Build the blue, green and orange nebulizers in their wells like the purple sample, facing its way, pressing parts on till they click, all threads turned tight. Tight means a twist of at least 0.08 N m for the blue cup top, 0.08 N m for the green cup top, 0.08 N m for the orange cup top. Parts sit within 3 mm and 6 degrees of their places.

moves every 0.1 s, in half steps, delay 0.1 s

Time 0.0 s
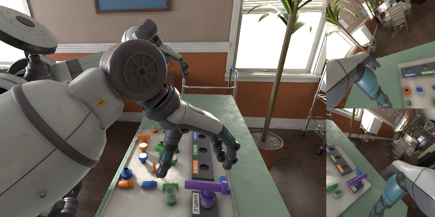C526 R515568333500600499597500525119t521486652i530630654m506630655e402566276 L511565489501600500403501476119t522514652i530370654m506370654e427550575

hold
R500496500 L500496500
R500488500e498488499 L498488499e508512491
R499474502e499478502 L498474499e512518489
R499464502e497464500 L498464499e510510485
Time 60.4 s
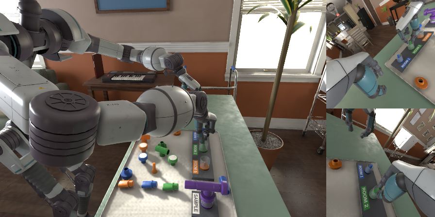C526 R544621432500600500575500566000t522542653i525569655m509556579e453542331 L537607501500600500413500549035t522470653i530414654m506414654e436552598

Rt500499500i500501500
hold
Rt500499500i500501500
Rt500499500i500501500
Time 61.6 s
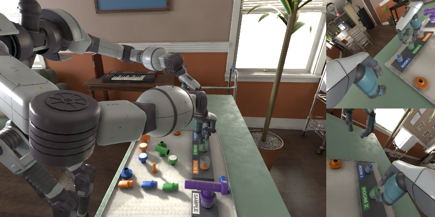C526 R544621432500600499575500566013t521534653i523581655m509553588e453542331 L537607501500600500413500549035t522470653i530414654m506414654e436552598

Rm500501502
R500498500m499501502
R498494499t500501500
R494482498
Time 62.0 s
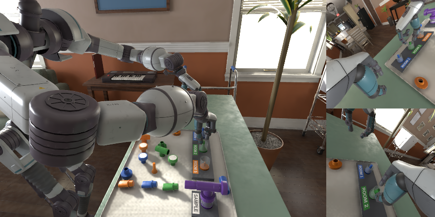C526 R544621432500600499575500566013t521534653i523581655m509554592e453542331 L537607501500600500413500549035t522470653i530414654m506414654e436552598

R485472493e493480484
R470472483e483478471
R450482472e468486456
R427500464e453498444
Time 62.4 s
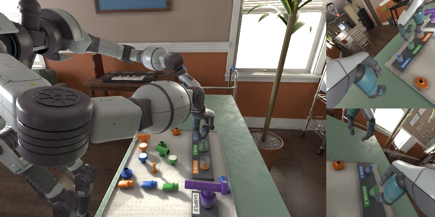C526 R540616430500600499575500566012t521535653i523581655m508554592e451539327 L538607501500600500413500549035t522470653i530414654m506414654e436552598

R414506456e442500435
R405510452e435498431
R404510450
R404510450
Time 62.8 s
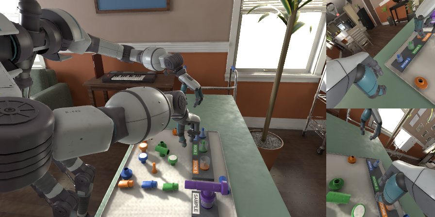C526 R522617421501600499575500566012t521535653i523581655m508554592e439539314 L537607501500600500413500549035t522470653i530414654m506414654e436552598

R405510452
R403512452
R409510454e424490448
R418510459500500503500e433486456
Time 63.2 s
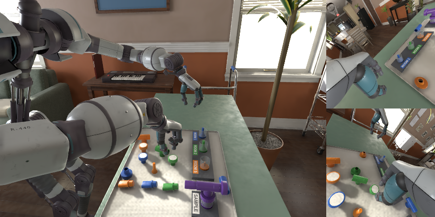C526 R502619410501600499575500566012t521535653i523581655m508554592e423539302 L538607501500600500413500549035t522470653i530414654m506414654e436552598

R437506467
R456506478
R477502487
R491502495
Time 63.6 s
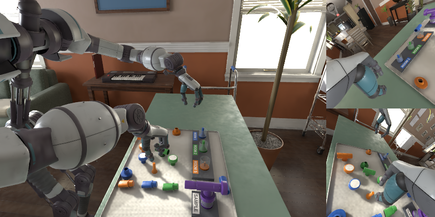C526 R490620404501600500576500566012t521535653i523581655m508554592e411538294 L537607501500600500413500549035t522470653i530414654m506414654e436552598

hold
hold
R497506503
R493512505
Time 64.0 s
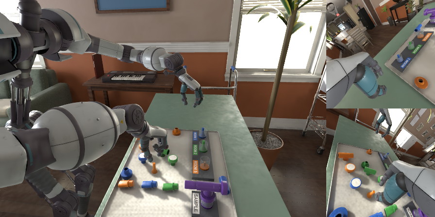C526 R489620404500600499575500566012t521535653i523581655m508554592e410537294 L538607501500600500413500549035t522470653i530414654m506414654e436552598

R492524507
R496532505
R497538503
R499536502
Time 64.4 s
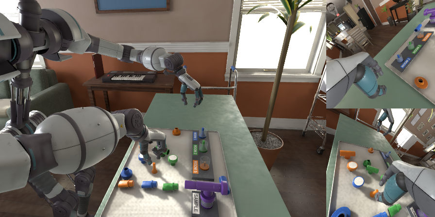C526 R488626405500600499575501566012t521535653i523581655m508554592e410540294 L537607501500600500413500549035t522470653i530414654m506414654e436552598

R500526500
R501516498
R500508500
hold
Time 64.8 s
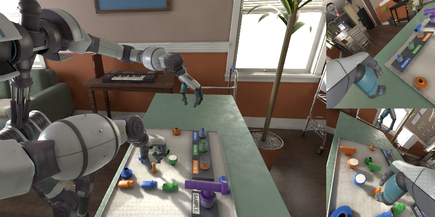C526 R488631405500600499575501566012t521535653i523581655m508554592e410543295 L537607501500600500413500549035t522470653i530414654m506414654e436552598

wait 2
Rt500504500i500495500
Rt500505500i501494500
Rt500505500i501494500
Rt500505500i501493500
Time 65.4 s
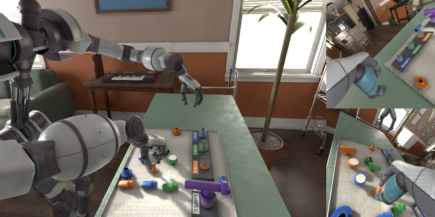C526 R488631405500600499575500566008t521538653i523578655m508554592e410543295 L537607501500600500413500549035t522470653i530414654m506414654e436552598

Rt500504500i501494500
Rt500505500i501494500
Rt500501500
Rt500504498i500495498
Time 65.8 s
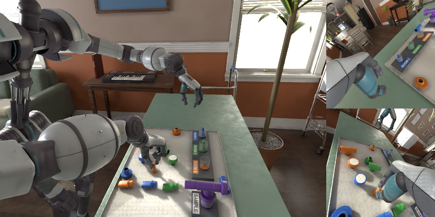C526 R488631405500600499575500566000t521542654i524572656m508554592e410543295 L537607501500600500413500549035t522470653i530414654m506414654e436552598

Rt501508497i501491496m501500496
Rt501512496i501489496
R506496499i502490497m500500496
R514488499m500500496
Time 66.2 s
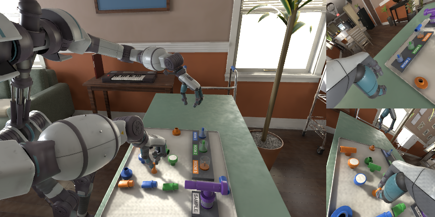C526 R488631405500600499575500566000t521543653i524570655m509554589e410543295 L537607501500600500413500549035t522470653i530414654m506414654e436552598

R531474500t502510498m500500496
R552458499m500500496e531472510
R575440499m500500496e544460513
R592426498
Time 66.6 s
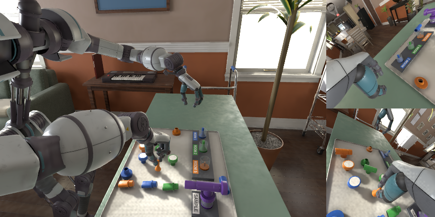C526 R494626405500600499575500566000t521544653i525570655m509554585e414540296 L537607501500600500413500549035t522470653i530414654m506414654e436552598

R601432497t502509497m500500496
R605440498
R603460496e556478533
R603476496m500502499e557486538
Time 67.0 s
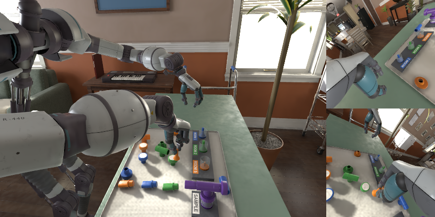C526 R514612404500600500575501566000t521544653i525570655m509554580e425533301 L537607501500600500413500549035t522470653i530414654m506414654e436552598

R597492499e551496539
R584504498e545504537
R564514498e533508529
R541516497
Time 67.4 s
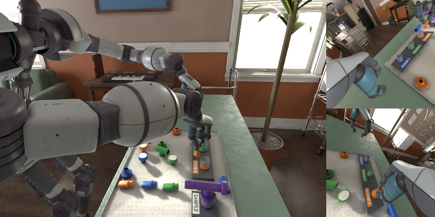C526 R534609404499600500575501566000t521544653i525570655m509556579e436532309 L538607501500600500413500549035t522470653i530414654m506414654e436552598

R523510498
hold
R500502500
hold
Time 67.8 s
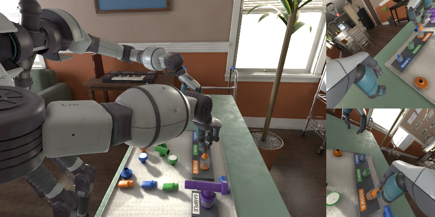C526 R540611404499600500575501566000t521544653i525570655m509556579e439533312 L537607501500600500413500549035t522470653i530414654m506414654e436552598

hold
R500504500501500498500
R499506502504500495500
R499510502
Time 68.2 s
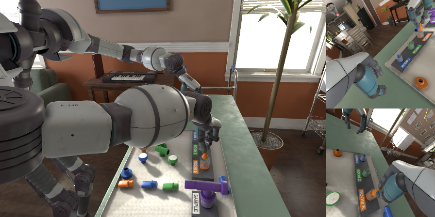C526 R540612404500600500575500566000t521544653i525570655m509556579e439533312 L538607501500600500413500549035t522470653i530414654m506414654e436552598

R500512500
R502512501501500498500
R502512501
R500510500
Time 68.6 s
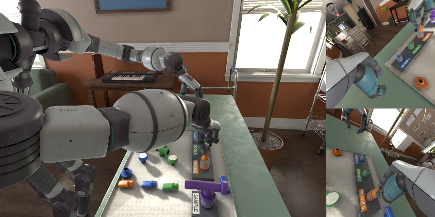C526 R540614404502600502575497566000t521544653i525570655m509556579e438535312 L537607501500600500413500549035t522470653i530414654m506414654e436552598

R500510500
R500512500
R500512500
R500512500t503509497
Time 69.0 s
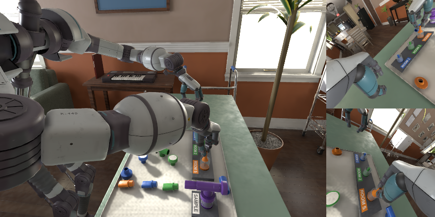C526 R540616404502600502575497566000t521544653i525570655m509556579e438537312 L537607501500600500413500549035t522470653i530414654m506414654e436552598

R500512500
R500512500
R500510500
R500510500
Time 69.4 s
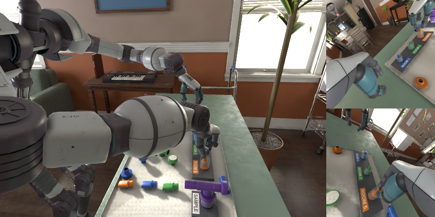C526 R540619404502600502575497566000t522543653i525570655m509556579e438538313 L537607501500600500413500549035t522470653i530414654m506414654e436552598

R501512498
R501510498
hold
hold
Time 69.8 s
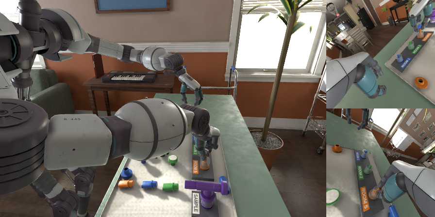C526 R540621404502600502575497566000t522543653i525570655m509556579e438539313 L537607501500600500413500549035t522470653i530414654m506414654e436552598

hold
Rt501505499i500495498 L493502492
Rt499500500i500499500 L485504480
Rt500499500i500501500 L469506462e504506495
L456506443e506510492
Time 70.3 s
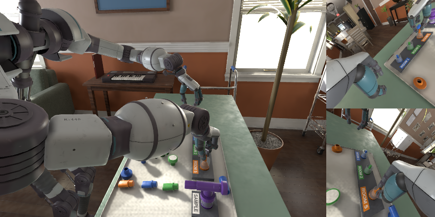C526 R540621404502600502575497566000t522543653i524571655m509556579e438539313 L536607499500600500413500549035t522470653i530414654m506414654e436553598

R500498500t500499500i500501500 L443508428
R498494499t501499500i500501500 L434510416
R494484495497498497500t501495500i500505500m500500501e496484492 L431512413
R484472487494492495500t500494500i499508499m500501504e488476483 L431512413
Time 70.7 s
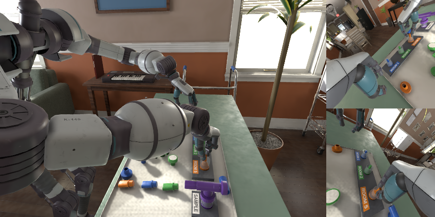C526 R540621404502600502575497566003t522541653i525572655m509556579e438539313 L525609485500600500413500549035t522470653i530414654m506414654e438557595

R468468476488484490500i499506499m500498508e473472470 L431510413
R447472464484476485500t499498500i499503500m500496507e456472456 L430512412
R429470450479470478500t499501500m500499507 L430510412
R417466440476464473500m500500506 L430512412
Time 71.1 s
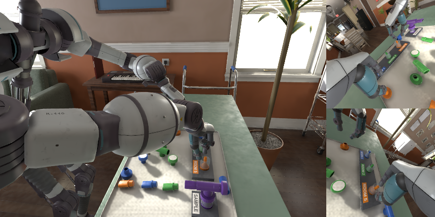C526 R534615399510599494568497573011t522536653i524579655m509554586e432534307 L511611467500600500413500548035t522470653i530414654m506414654e442566587

R412466437477460468500m500501504 L433508412
R411468435478460467500m500500503 L430512412500500500500e523548436
R412472434481460466500 L431512413
R412480434484462466500 L431510413
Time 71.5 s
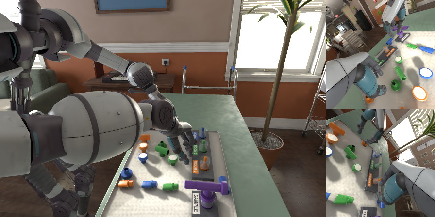C526 R518608386535592484545498589010t521537653i524579655m509554592e412528293 L496614449500600499412501548035t522470653i530414654m506414654e446577574

R423498440487466469500 L431512413
R436512448490470474500 L431510413e517550416
R457516465494478482500 L431512413e515546412
R476514478498488490500 L434512413e510546408
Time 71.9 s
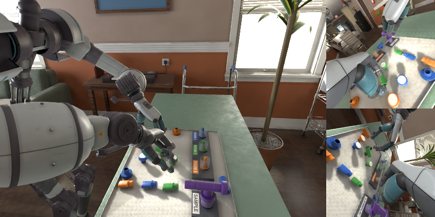C526 R502606374559580487521500598010t521537653i524579655m509554593e389524283 L482616431500600499412501548035t522470653i530414654m506414654e450588558

R491508492 L431512413e506546404
L433512415e503544404
R500500500500500500500 L439510422e499538412
L448508434e496530425
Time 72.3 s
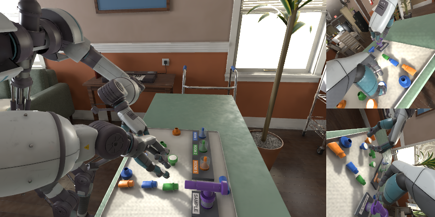C526 R499607371563577489516501599009t521537653i524579655m509554593e384523282 L468618413500600499412501548035t522470653i530414654m506414654e451597538

L463504454e496518448
L477504471e498512468
L492502488
hold
